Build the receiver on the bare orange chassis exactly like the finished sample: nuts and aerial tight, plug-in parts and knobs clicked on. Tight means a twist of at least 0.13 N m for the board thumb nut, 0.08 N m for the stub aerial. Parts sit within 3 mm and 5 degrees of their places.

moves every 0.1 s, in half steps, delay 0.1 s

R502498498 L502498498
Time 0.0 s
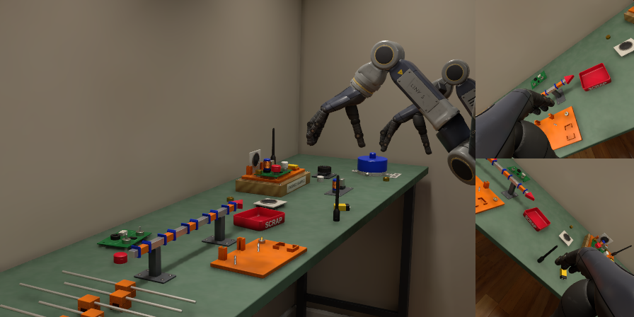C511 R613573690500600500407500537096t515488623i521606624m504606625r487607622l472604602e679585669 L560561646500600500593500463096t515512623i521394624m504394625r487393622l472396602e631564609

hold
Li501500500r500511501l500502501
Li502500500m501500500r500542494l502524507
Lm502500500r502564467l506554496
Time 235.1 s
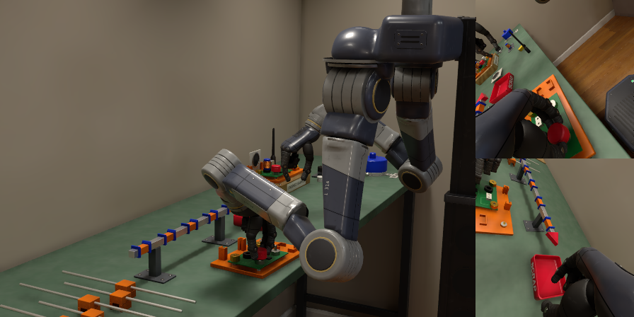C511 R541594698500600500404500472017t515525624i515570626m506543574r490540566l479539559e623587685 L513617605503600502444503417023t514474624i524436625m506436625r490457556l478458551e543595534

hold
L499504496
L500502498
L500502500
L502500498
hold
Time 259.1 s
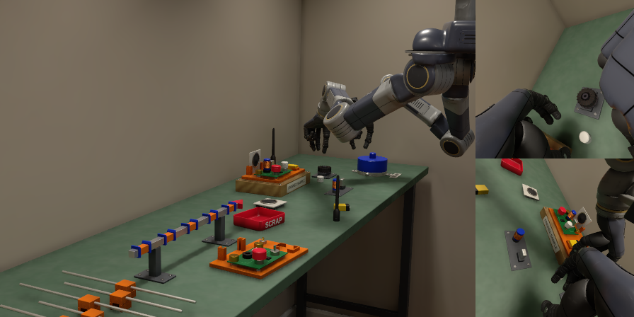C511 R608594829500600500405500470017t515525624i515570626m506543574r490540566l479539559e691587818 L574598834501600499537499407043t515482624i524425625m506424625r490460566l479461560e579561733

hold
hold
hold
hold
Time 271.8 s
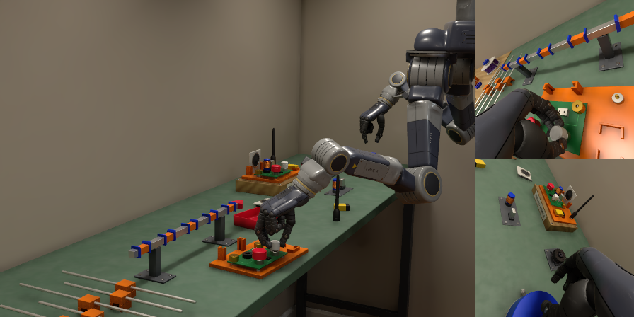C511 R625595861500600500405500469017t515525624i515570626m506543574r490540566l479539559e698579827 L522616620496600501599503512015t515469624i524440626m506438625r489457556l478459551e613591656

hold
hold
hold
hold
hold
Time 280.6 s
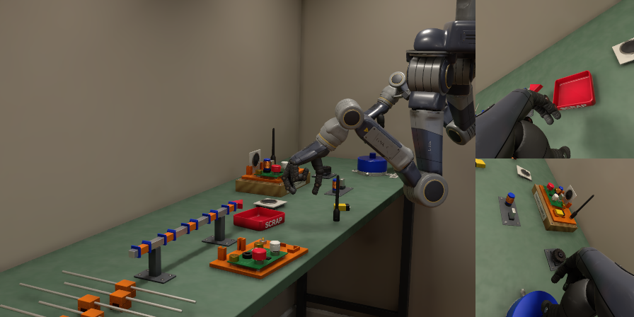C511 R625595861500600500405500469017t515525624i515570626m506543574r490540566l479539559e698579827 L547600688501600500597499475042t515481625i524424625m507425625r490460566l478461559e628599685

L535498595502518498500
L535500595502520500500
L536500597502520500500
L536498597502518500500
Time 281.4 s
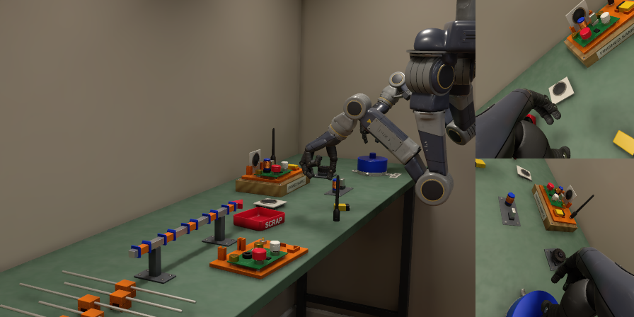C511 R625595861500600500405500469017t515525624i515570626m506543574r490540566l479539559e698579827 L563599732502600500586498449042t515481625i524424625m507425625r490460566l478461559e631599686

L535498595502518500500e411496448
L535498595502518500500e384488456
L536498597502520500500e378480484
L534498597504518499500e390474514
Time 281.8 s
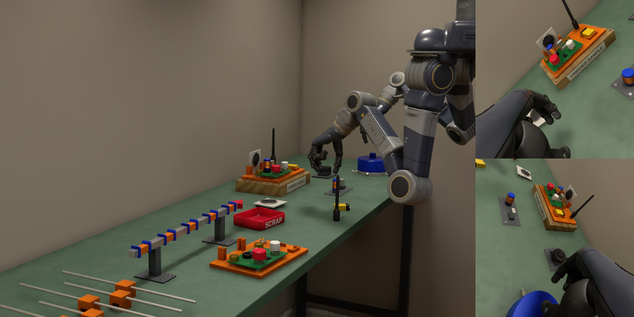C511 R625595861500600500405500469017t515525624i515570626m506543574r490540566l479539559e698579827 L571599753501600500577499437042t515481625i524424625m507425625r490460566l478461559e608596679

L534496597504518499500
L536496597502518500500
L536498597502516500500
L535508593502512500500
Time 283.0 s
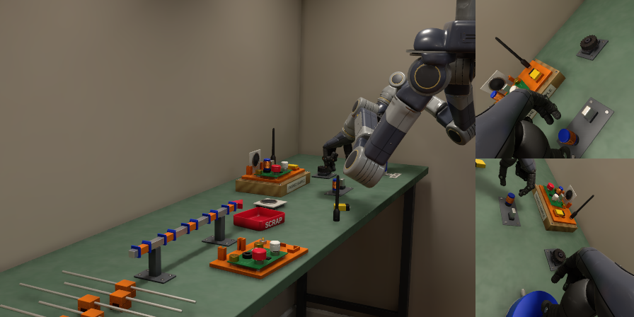C511 R625595861500600500405500469017t515525624i515570626m506543574r490540566l479539559e698579827 L584609791502600501567499426042t515481625i524424625m507425625r490460566l478461559e588588699

hold
hold
L499500494
hold
hold
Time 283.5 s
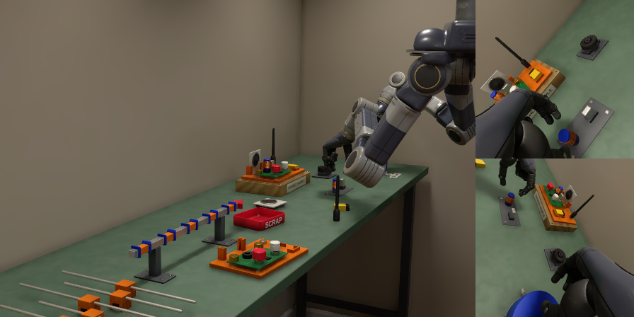C511 R625595861500600500405500469017t515525624i515570626m506543574r490540566l479539559e698579827 L584609790502600501567499426042t515481625i524424625m507425625r490460566l478461559e588588698

hold
L498516498500500502500
L496534499
L498540498500500502500
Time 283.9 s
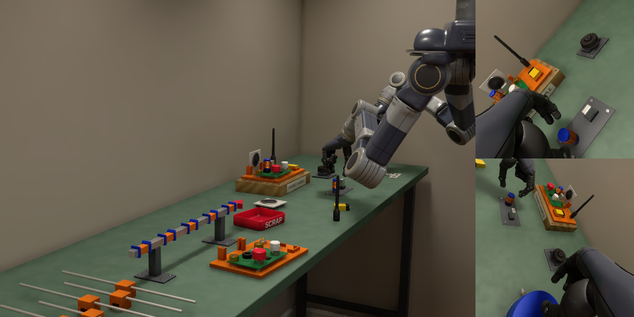C511 R625595861500600500405500469017t515525624i515570626m506543574r490540566l479539559e698579827 L583613791501600500567500426042t515481625i524424625m507425625r490460566l478461559e590589697

L498536498
L500522498
hold
hold
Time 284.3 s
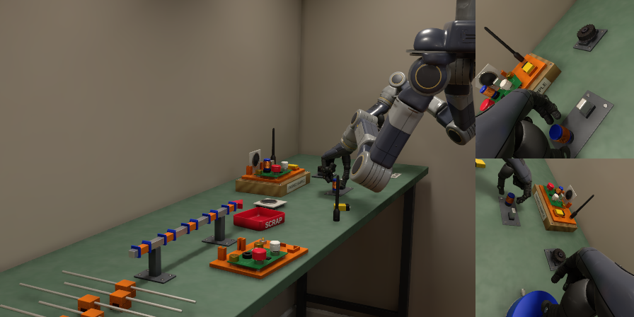C511 R625595861500600500405500469017t515525624i515570626m506543574r490540566l479539559e698579827 L583618791500600501567500426042t515481625i524424625m507425625r490460566l478461559e592590695

hold
Lt500495500i500505500m500504500
hold
Lt500495500i500505500m500504500
Lt500495500i500505500m500504500
Lt500495500i500505500m500504500
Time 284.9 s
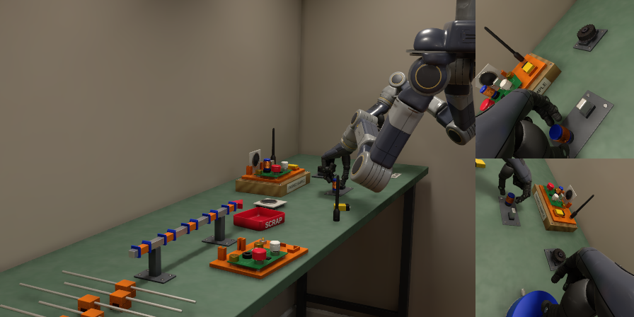C511 R625595861500600500405500469017t515525624i515570626m506543574r490540566l479539559e698579827 L583618791501600501567500426032t515476625i524430625m507429625r490460566l478461559e592590695

Lt500495500i500505500m500504500
Lt499495500i500505500m500504500
Lt499495500i500505500m500504500
Lt500495500i500505500m500504500
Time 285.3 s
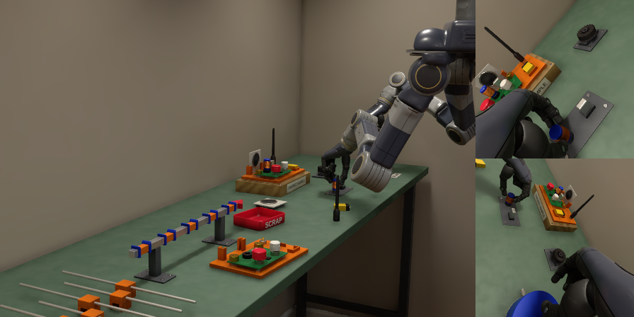C511 R625595861500600500405500469017t515525624i515570626m506543574r490540566l479539559e698579827 L583618791501600501567500426021t515471625i524436625m507434625r490460566l478461559e592590695

Lt500495500i500505500m500505500
Lt500497499i500501500m500501500
Lt501487496i499505498m499504498r500500499l501500499
Lt502477491i498510496m499509495r500500497l501500497
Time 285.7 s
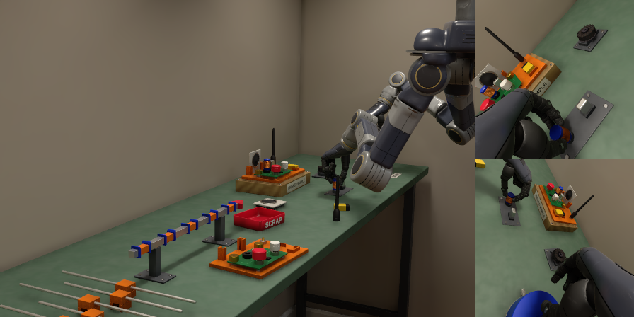C511 R625595861500600500405500469017t515525624i515570626m506543574r490540566l479539559e698579827 L583618791500600501567500426017t515469625i524438626m507436626r490460566l478461559e592590695

Lt503471488i497514495m499513494
Lr500500497
Li497514495m500514494r500500497l501500498
Ll501500498
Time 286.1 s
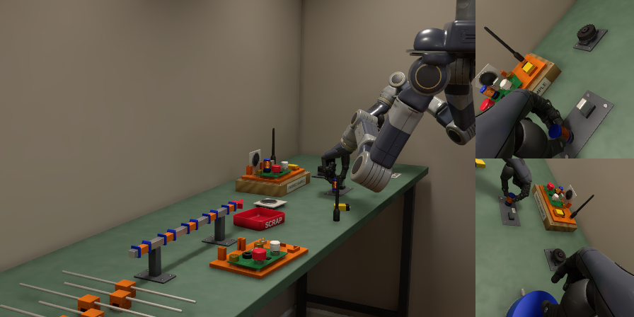C511 R625595861500600500405500469017t515525624i515570626m506543574r490540566l479539559e698579827 L583618791501600501567500426014t514466624i524439625m506436625r490460562l479461556e592590695

Lr500500497l500500498
Lr500500497l500500498
L501492496
L501482496r500499497l500499498
L500474498
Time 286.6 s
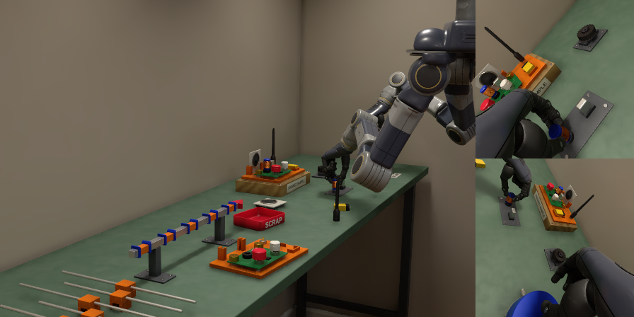C511 R625595861500600500405500469017t515525624i515570626m506543574r490540566l479539559e698579827 L583617790501600501567500426014t514466624i524439625m507436625r490460559l479461553e592590696

L500468498498500502500
L502472498r499499499l500499499
hold
hold
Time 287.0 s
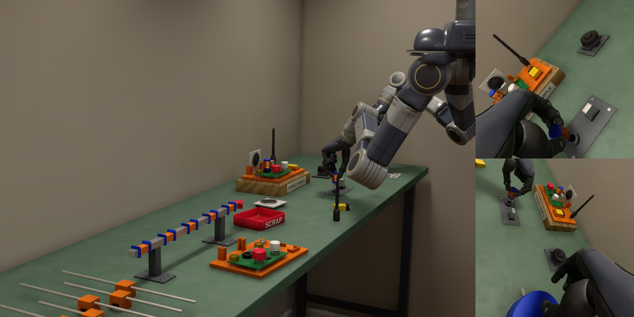C511 R625595861500600500405500469017t515525624i515570626m506543574r490540566l479539559e698579827 L583611790499600500567500426014t514466624i524439625m506436625r490459557l478459552e590589698

Lr500499499l500499499
hold
L494498481500498500500e501502485
L481498451500496500500e516512460
L469498423502492500500e538524438
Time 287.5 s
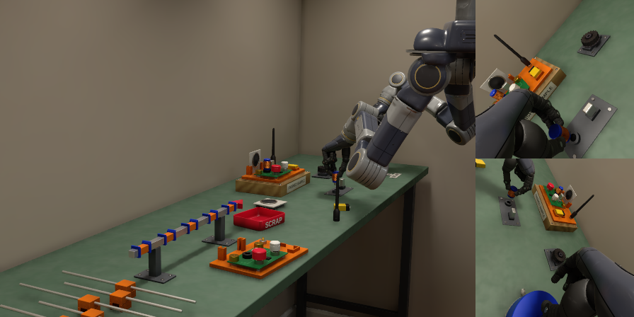C511 R625595862500600500405500469017t515525624i515570626m506543574r490540566l479539559e698579827 L582611788499600500568500426014t514466624i524439625m506436625r490458556l478458551e591590694

L463496406502490500500
L461496398500490500500
L459496398500490500500
L460496400500490500500e642526495
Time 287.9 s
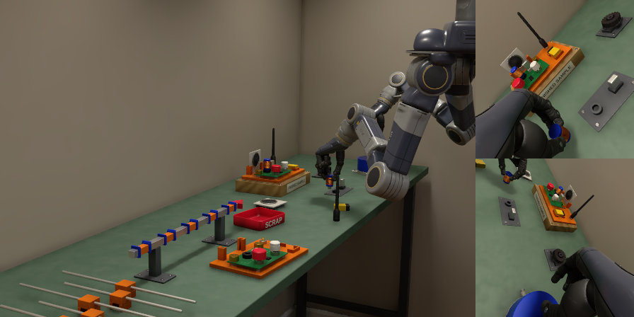C511 R625595861500600500405500469017t515525624i515570626m506543574r490540566l479539559e698579827 L573611768500600501573501431014t514466624i524439625m506436625r490458556l478458551e610597680

L460496400498488500500
L459498398498488500500
L459498396500490500500
L459500396500490500500
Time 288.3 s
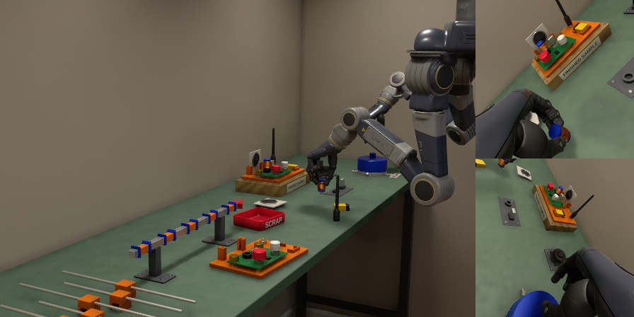C511 R625595861500600500405500469017t515525624i515570626m506543574r490540566l479539559e698579827 L564610746500600502579501438014t514466624i524439625m506436625r490458556l478458551e639598692

L459498396498490500500
L459498396498490500500
L459496398500490502500
L460496400500488502500
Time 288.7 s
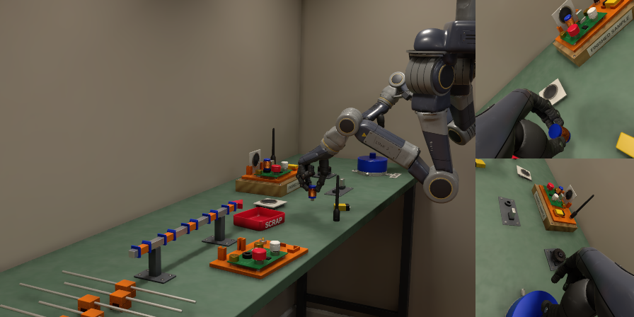C511 R624595861500600500405500469017t515525624i515570626m506543574r490540566l479539559e698579827 L554609724500600502583501444014t514466624i524439625m507436625r490458556l478458551e638598694

L461498398500488500500
L459496398500490500500
L459496398500490500500
L459496398500488500500
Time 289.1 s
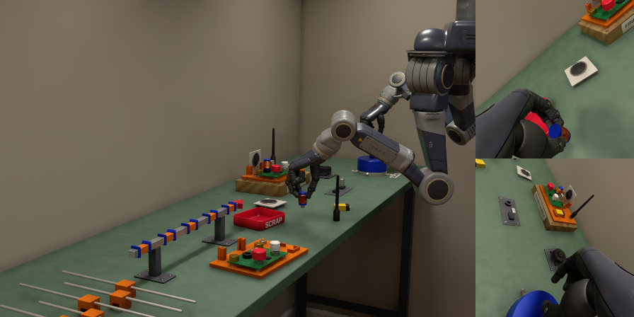C511 R625595861500600500405500469017t515525624i515570626m506543574r490540566l479539559e698579827 L545608702499600502587502451014t514466624i524439625m507436625r490458556l478458551e630599688

L459498398500488500500
L460496400500490500500
L460496400500490500500e462490441
L460496400500490502500e466486438
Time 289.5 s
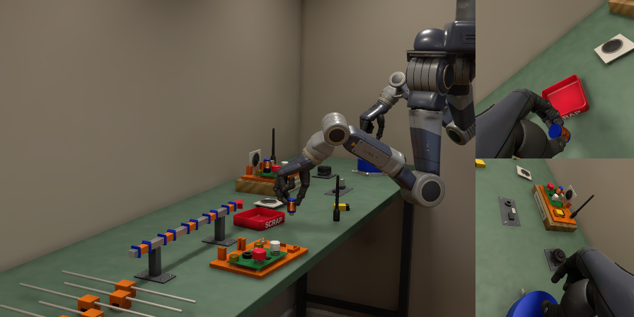C511 R625595861500600500405500469017t515525624i515570626m506543574r490540566l479539559e698579827 L535608680499600503591502459014t514466624i524439625m507436625r490458556l478458551e620598676

L461498398500488502500t504474489i498515494r500499500
L460496400500488500500
L460496402500490500500
L460496400500490502500
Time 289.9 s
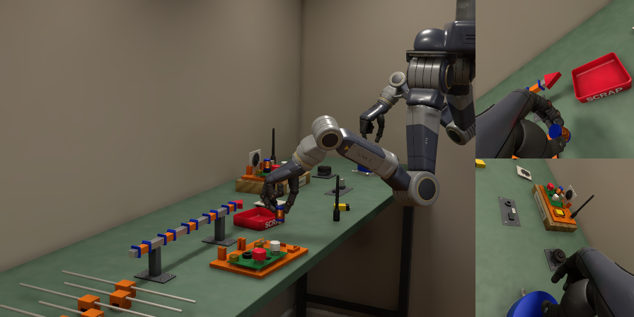C511 R625595861500600500405500469017t515525624i515570626m506543574r490540566l479539559e698579827 L526607658499600503594502466014t515466624i525440625m507436625r490457556l478458551e612593664

L460496400500488502500
L462496402500488500500
L461496400500490500500e466460446
L460498402500492502500e466456446
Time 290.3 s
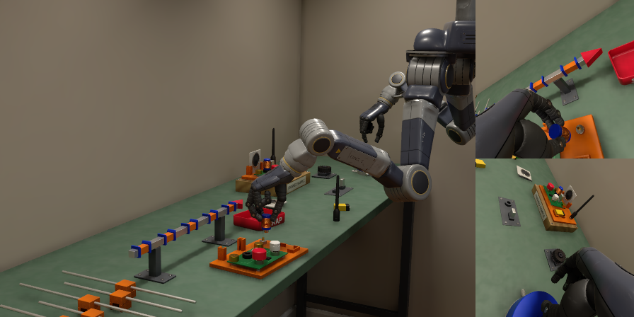C511 R624595861500600500405500469017t515525624i515570626m506543574r490540566l479539559e698579827 L517607636499600504597502474013t515466624i525440625m507436625r490457556l478458551e604586652

L462500402
L468506419
L477516444498498500500
L489518468
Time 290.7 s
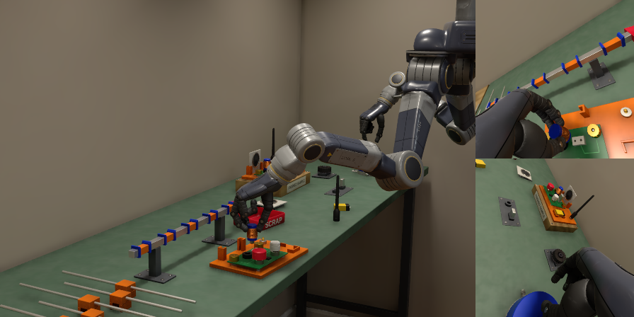C511 R624595861500600500405500469017t515525624i515570626m506543574r490540566l479539559e698579827 L508608617498600504597503477013t515466624i525440625m507436625r490457556l478458551e597576644

L497508488
hold
L502498502
hold
